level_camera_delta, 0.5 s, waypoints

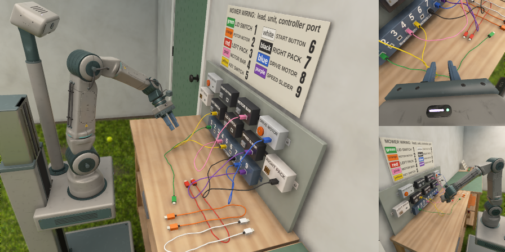R -32 582 1046, 57 75 -34, -51 -1 -86, 30. Base. Camera 1562, 4 48 88, 100 -7 0

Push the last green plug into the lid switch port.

R484514357500569500500
